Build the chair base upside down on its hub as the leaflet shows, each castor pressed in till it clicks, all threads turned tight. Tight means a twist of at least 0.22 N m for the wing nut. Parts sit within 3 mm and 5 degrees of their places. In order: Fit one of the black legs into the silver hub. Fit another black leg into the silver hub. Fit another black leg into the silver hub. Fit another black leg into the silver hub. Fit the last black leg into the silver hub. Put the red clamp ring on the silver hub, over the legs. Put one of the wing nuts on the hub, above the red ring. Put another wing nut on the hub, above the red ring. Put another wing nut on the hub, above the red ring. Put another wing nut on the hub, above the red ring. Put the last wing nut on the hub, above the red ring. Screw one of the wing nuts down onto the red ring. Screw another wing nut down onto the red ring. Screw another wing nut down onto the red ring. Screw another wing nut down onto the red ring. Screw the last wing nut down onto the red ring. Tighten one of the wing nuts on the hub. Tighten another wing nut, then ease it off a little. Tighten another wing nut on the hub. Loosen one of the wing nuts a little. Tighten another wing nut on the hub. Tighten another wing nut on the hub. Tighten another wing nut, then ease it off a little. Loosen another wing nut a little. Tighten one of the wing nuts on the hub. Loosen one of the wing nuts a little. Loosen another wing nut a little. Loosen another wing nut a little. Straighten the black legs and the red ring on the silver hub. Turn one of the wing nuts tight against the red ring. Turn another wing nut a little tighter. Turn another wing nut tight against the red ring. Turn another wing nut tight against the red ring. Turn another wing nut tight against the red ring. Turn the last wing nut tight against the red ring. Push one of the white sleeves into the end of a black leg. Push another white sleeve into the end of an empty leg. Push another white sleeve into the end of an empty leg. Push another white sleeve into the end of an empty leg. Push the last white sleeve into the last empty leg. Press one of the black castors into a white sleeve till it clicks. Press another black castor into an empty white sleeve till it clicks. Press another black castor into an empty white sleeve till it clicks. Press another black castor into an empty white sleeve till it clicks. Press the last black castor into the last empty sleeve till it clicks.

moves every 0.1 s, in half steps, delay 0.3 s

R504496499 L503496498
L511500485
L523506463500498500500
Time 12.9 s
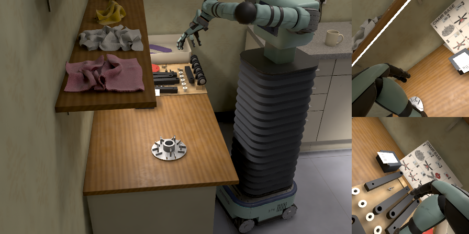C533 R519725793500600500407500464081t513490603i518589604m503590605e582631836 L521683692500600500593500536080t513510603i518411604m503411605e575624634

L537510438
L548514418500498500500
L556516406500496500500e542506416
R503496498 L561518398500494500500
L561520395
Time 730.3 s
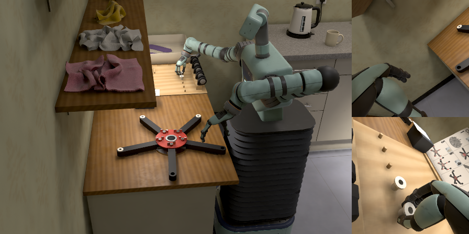C533 R510780814500600501425501434013t513524605i521550606m505550606e580734783 L539709533500600500596500528080t513510603i518411604m503410605e634655544

Ri499495499
R502494499t501509498
R502490499
R502486499i499494498
R503480501
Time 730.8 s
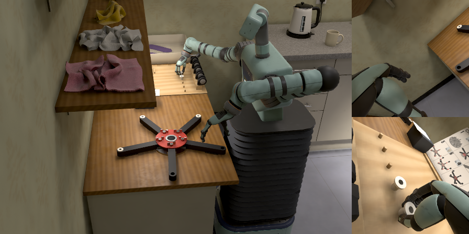C533 R510780814500600501425501434011t513526604i520550606m505550605e580734783 L539709533500600500596500528080t513510603i518411604m503410605e634655544

R503472501
R502468499
R501478497
hold
hold
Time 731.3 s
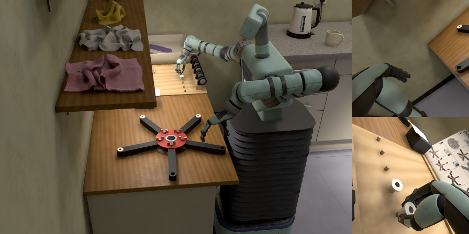C533 R510776814500600501425501434011t513526604i521549605m505550605e581732784 L539709533500600500596500528080t513510603i518411604m503410605e634655544

hold
R504478495e503500501
R505458487500496500500
R511450466498490501500
R514450439498484501500
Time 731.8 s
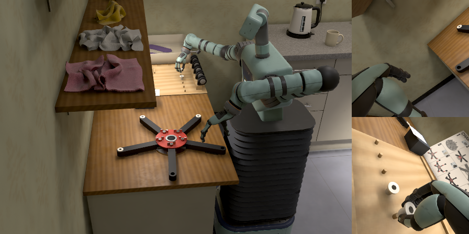C533 R510773813500600501425501434011t513526604i521549605m505550605e581731785 L539709533500600500596500528080t513510603i518411604m503410605e634655544

R520456413498476501500
R525464395498470501500
R527476387498466501500
R526486383497466502500
R528492381496466501500e520516494
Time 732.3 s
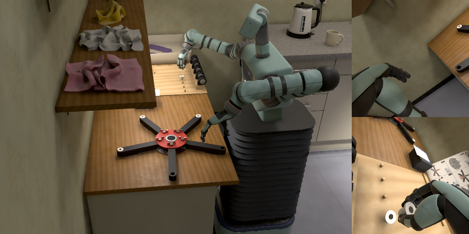C533 R513762801499600501433500426011t513526604i521549605m505550605e590730787 L539709533500600500596500528080t513510603i518411604m503410605e634655544

R528496381496466501500e509518492
R526498383496466501500e503514493
R528498381496466501500e494510495
R528498381496464501500e487512495
R526496383496466501500e477512494
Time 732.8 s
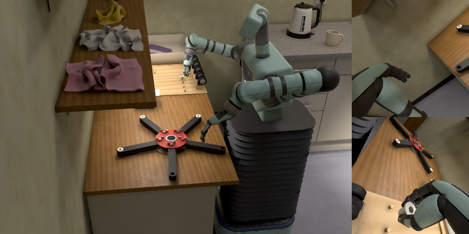C533 R520759765497600501463500407011t513526604i521549605m505550605e597733786 L539709533500600500596500528080t513510603i518411604m503410605e634655544

R526496383496466501500e466514492
R528498381496466501500e456516489
R526498383496466501500e445518484
R526496383496466501500e432520479
R526496383496466501500e424524470
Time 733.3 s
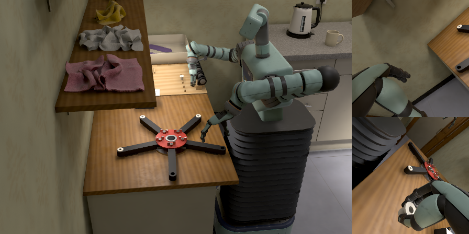C533 R528759733497600499495498400011t513526604i521549605m505550605e592735784 L539709533500600500596500528080t513510603i518411604m503410605e634655544

R526496383496466501500e416528458
R528496381496466501500e409530446
R528496381496466501500e408532432
R526496383496466501500e407532418
R526496383496466501500e411528406
